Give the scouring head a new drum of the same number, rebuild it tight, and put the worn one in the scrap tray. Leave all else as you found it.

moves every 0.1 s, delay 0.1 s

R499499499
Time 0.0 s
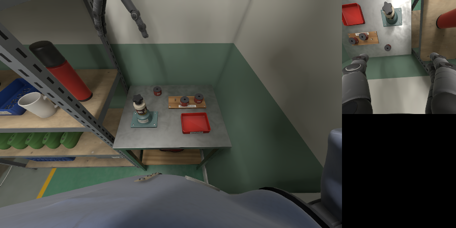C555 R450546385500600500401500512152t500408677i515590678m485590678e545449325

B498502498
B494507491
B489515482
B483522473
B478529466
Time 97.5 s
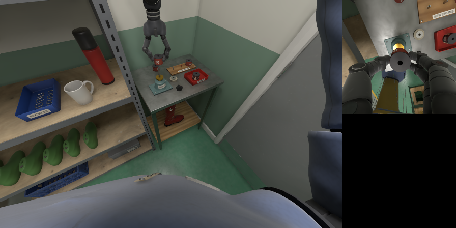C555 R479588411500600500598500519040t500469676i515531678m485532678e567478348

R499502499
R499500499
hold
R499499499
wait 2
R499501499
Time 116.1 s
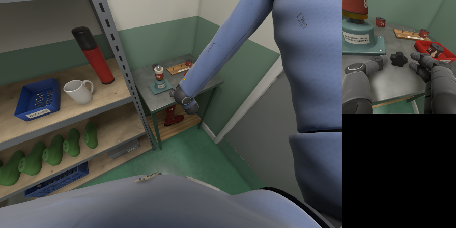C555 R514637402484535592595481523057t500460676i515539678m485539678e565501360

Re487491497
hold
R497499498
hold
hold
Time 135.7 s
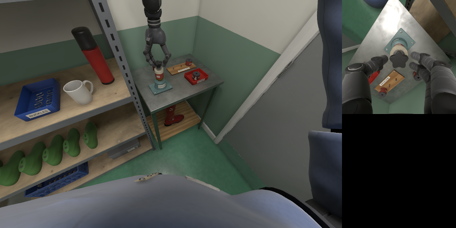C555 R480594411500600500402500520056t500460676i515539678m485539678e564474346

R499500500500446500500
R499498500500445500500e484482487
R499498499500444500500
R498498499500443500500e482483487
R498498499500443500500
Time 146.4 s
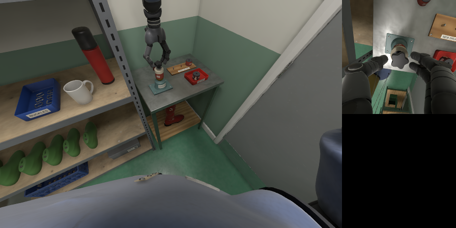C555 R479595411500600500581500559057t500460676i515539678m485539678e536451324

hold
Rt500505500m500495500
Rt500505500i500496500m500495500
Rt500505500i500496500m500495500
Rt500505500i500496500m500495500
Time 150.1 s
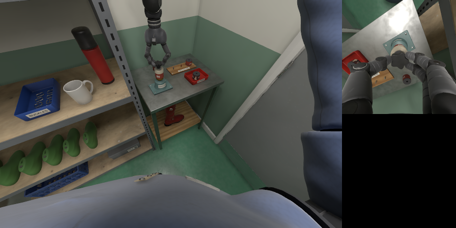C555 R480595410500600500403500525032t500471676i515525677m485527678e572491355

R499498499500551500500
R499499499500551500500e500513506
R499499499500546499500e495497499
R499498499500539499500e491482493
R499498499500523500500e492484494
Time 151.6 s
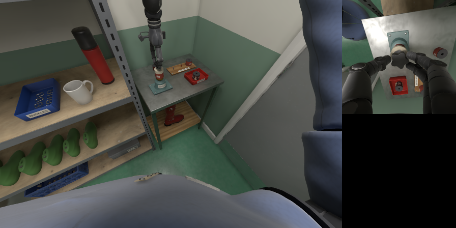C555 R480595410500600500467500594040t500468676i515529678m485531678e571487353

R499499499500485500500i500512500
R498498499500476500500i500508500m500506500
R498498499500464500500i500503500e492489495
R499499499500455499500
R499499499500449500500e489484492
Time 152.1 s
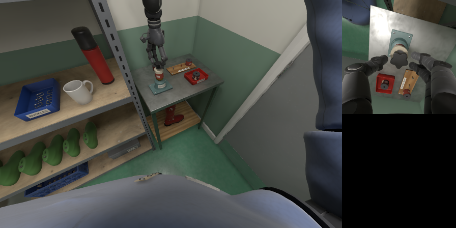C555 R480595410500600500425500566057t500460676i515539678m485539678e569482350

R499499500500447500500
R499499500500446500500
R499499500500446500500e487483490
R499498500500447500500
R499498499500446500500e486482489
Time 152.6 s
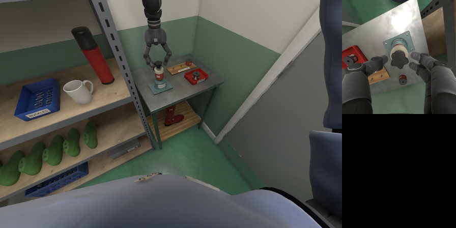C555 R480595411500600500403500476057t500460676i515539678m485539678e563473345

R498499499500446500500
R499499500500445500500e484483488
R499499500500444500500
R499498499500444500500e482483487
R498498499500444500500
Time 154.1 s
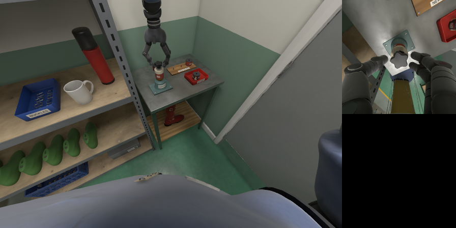C555 R479595411500600500599500513057t500460676i515539678m485539678e533450323

R500499500500458501500e509505507
R500499499500466500500e512506509
R500499499500481500500
R499499498
R499499498500499500500
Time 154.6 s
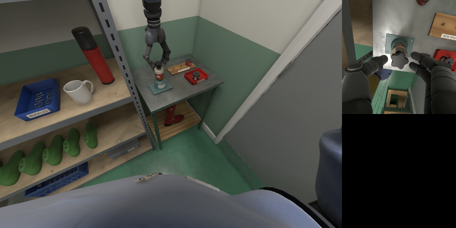C555 R479595411500600500581500558057t500460676i515539678m485539678e536451324

hold
hold
Rt500504501i500495500m500495500
hold
Rt500504500m500495500
Rt500505500i500495500m500495500
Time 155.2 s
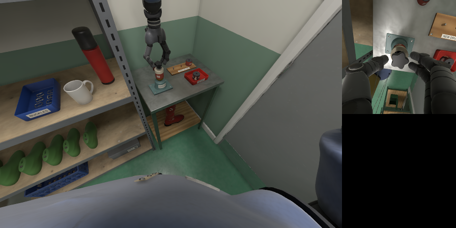C555 R479595411500600500581500558050t500463677i515536678m485535678e536451324

Rt500505500i500495500m500495500
Rt500505500m500495500
Rt500505500i500495500m500495500
Rt500505500i500495500m500495500
Rt500505500m500499500
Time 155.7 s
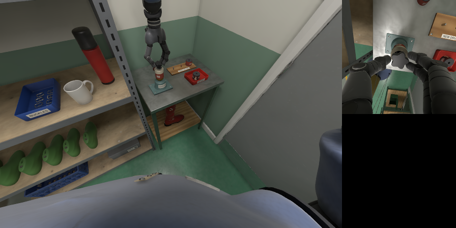C555 R479595411500600500581500558038t500469677i515529678m485529678e536451324

Rt500499500i500495500
Rt500507498i500496499m500494498
Rt500518493i500488496m500485495
Rt500522492i500486495m500483495
hold
R499498499500503500500e505505506
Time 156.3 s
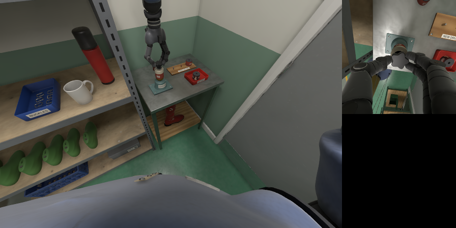C555 R479595411500600500581500558033t500472676i515527678m485528678e536451324

R499498500500516500500e521512516
R499498500500530500500i500486495m500484495e534519525
R500498500500543500500t500521493i500485495m500482495
R499498499500553500500t500523491i500483494m500480494
R499498499500557499500t500526490i500481494m500479493
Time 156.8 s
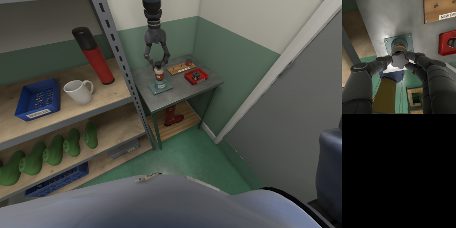C555 R479595411499600500600501503033t500472676i515526677m485527678e549458333

R499498499500557499500t500528488i500480493m500478492
R499499498501557499500
R499498498501557500500t500527489
R499498498500555500500
R499499498500554500500e512522515
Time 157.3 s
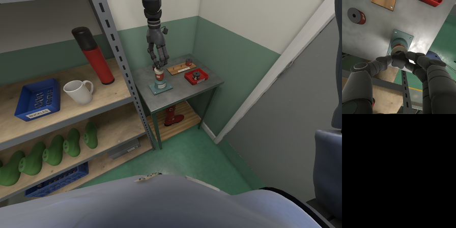C555 R480595411500600500555500416032t500472676i515526677m485527678e560468342

R498499498500554500500
R498498498500554500500
R498499498500550500500e507520513
R498499498500546499500
R498498498500546499500e502511507
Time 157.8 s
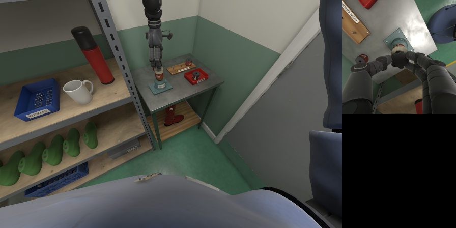C555 R480595411500600500466500406032t500472676i515526677m485527678e566477347

R498498498500549500500
R498499498500551500500e506517509
R498499498500552500500
R498498498500551500500
R498499498500552500500e505519510
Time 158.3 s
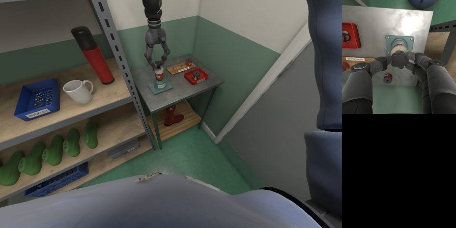C555 R480595411500600500405500469032t500472676i515526677m485527678e570485352

R498499498500552500500
R498498498500552500500
R498499499500552500500e503517508
R498499499500551499500
R498498499500551499500
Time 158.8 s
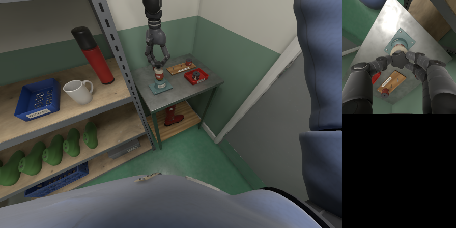C555 R480595410500600500419500558032t500472676i515526677m485527678e572493356

R498499499500549500500e500509504
R499499499500542500500e496490496
R499498499500531500500e493481492
R499498499500515500500
R499498499500504500500
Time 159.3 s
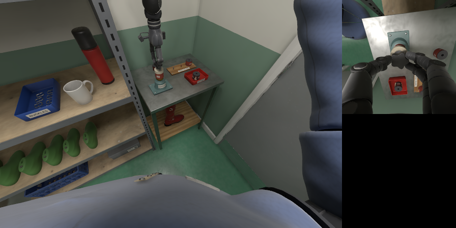C555 R480595410500600500470500595032t500472676i515526677m485527678e572490354

hold
hold
hold
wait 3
R499497499t500516495i500489497m500488497e497496499
Rt500501500i500499500m500499500e495492497
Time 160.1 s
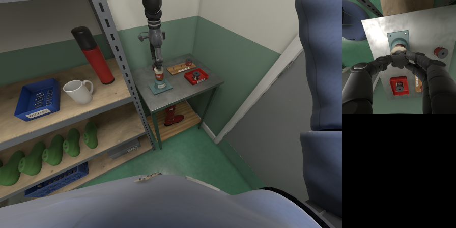C555 R480595410500600500470500595032t500472676i515526677m485527678e572489354

R499498499500499500500t500499500i500501500m500501500
R499498499500498500500t500498500i500503500m500502500
R500498499500496500500t500497499i500503499m500503499
R499498499500492500500t500493500i500507500m500507500
R499499499500484500500t500490500i500511500m500510500
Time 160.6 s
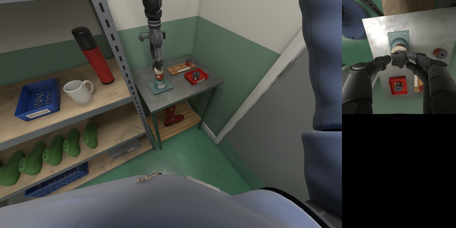C555 R480595410500600500464500593041t500467676i515531677m485531678e571487353

R499499499500475500500t500493500m500508500
R499499499500463500500t500496500i500505500e492488494
R498499499500454500500
R498499499500449500500
R499499500500447500500e489484492
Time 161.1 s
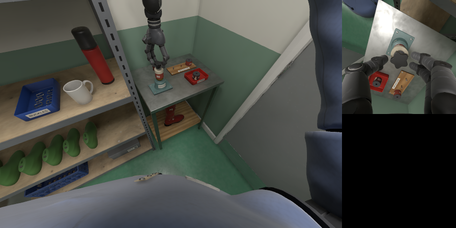C555 R480595410500600499412500548056t500460676i515539678m485539678e568481350

R500499500500447500500
R499498500500447500500e487482490
R498498500500446500500
R498498499500447500500e486483489
R498499499500446501500
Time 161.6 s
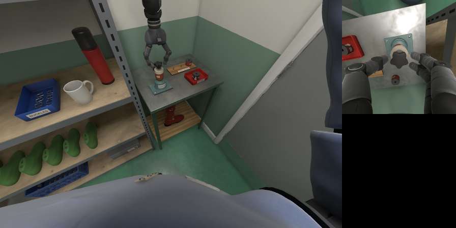C555 R480595411500600500411500455056t500460676i515539678m485539678e561471344

R499499499500445501500e484483488
R499499500500445500500
R498498500501444500500
R498498499500444500500e481485487
R499498499500444500500
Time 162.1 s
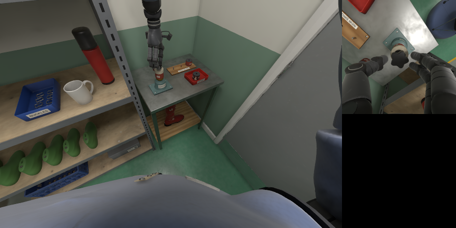C555 R479595411500600500491500400056t500460676i515539678m485539678e552461336

R499499499500444500500e479486486
R498499499500443501500
R498498499500445501500e478488486
R499498499500444500500
R499499499500444500500
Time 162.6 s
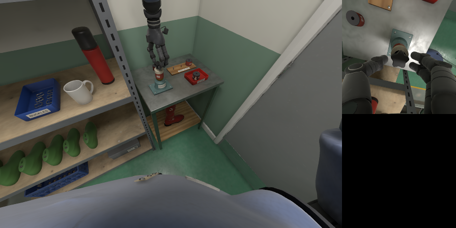C555 R479595411500600500580500440056t500460676i515539678m485539678e540453327

R499499499500443500500
R499499499500445500500
R500498499500449501500e490498496
R500499498500452501500e501502502
R500499499500458501500e511505508
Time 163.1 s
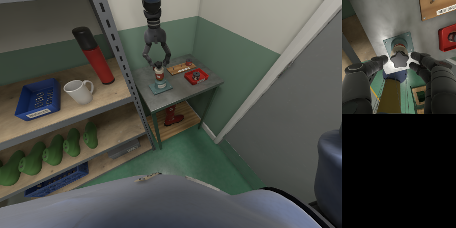C555 R480595411500600500595500532056t500460676i515539678m485539678e533450323

R499499499500468500500e512507510
R500498499500482500500
hold
hold
hold
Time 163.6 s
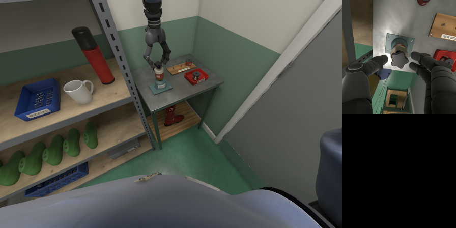C555 R479595411499600500581501559056t500460676i515539678m485539678e536451324

Rt500505500i500496500m500495500
hold
Ri500496500
R499499499t500505500i500496500m500495500
Rt500505500i500496500m500496500
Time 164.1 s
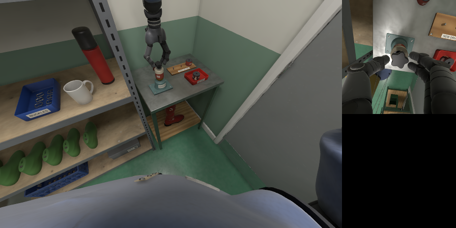C555 R479595411499600500581501558047t500465676i515535678m485534678e536451324

Ri500496500m500496500
Rt500505500i500496500m500496500
Rt500505500i500496500m500496500
Rt500499500i500496500m500496500
Rt500499500i500496500m500501500
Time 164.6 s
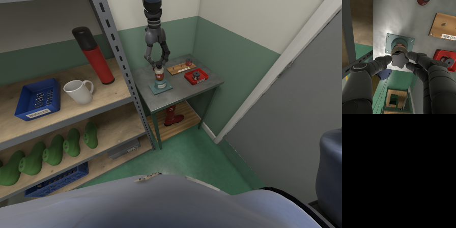C555 R479595411499600500581501558037t500470677i515529678m485529678e536451324

Ri500496500m500501500
Rt500502500i500500501m500499500
Rt500513496i500493498m500491498
Rt500519494i500488496m500485496
R499499499500504499500t500514496i500490497m500490498e505506507
R499499500500516500500t500515495i500489497m500488497e522513517
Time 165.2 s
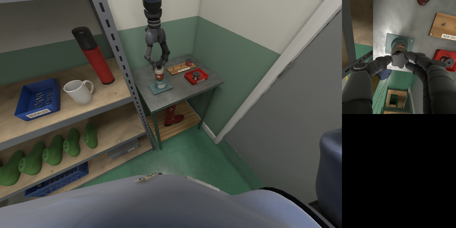C555 R479595411500600500582500558034t500471676i515527678m485528678e537451325

R499499500500530500500t500518494i500487496m500486496e534520525
R500499500500543500500t500520493i500484495m500483495
R499499499500550500500t500523491i500482494m500482494
R499499499501553499500t500526489i500481493m500480493
R499499499500553499500
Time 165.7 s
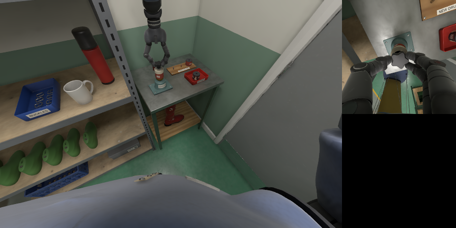C555 R479595411499600500600501494033t500472676i515526677m485527678e552460335

R499499499500552500500i500481493
R499499498500553500500
R499499498500553500500
R499499498500553499500e511519514
R499499498500552499500
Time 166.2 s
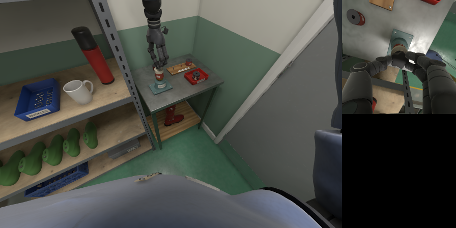C555 R479595411499600500553500415032t500472676i515526677m485527677e561469342

R498499498500552499500
R498499498500553500500e510521513
R498499498500552500500
R498499498500548500500e506516510
R498499498500545500500e503511507
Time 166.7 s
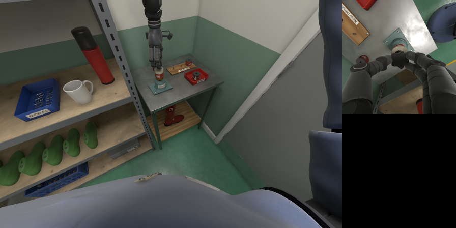C555 R480595411500600500462500407032t500472676i515526677m485527677e566478348

R498499498500546499500
R498499498500550499500
R498499498500552500500e506520510
R498499498500553500500
R498499498500552500500
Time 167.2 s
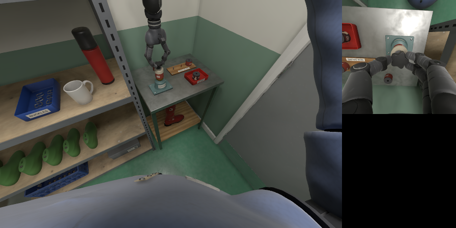C555 R480595411500600500404500470032t500472676i515526677m485527677e570486352

R498499498500552500500e504517509
R498499498500548499500e499502501
R498499498500542499500e491487494
R498499499500534500500e489480491
R498498499500528500500e490481491
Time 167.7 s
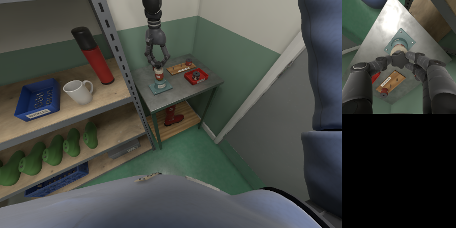C555 R480595410500600500415500552032t500472676i515526677m485527677e569484351

R499498499500523500500e494490495
R499498499500519500500
R499498499500516500500
R499499499500514500500
R499499500500511499500
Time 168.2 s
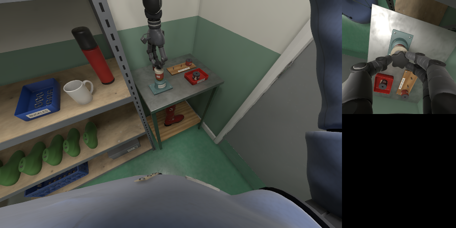C555 R480595410499600500437500578032t500472676i515526677m485528677e569482351

hold
hold
R500499500501503500500t500522492i500485495m500481494
Rt500509497i500493498m500492498
R500498501500503500500t500499500i500501500m500501500
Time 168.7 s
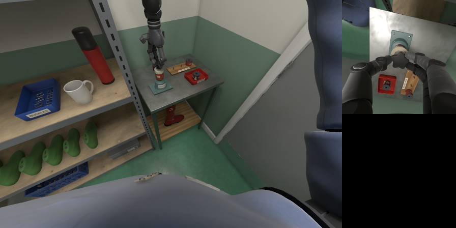C555 R480595410500600500440500580033t500472676i515526677m485529678e569483351

Rt500498500i500502500m500502500
R500497501500502500500t500497500i500503500m500503500
R500495500t500497500i500504500m500504500
R500487500t500490500i500512500m500510500
R500477499t500482500i500523500m500517500e495486492
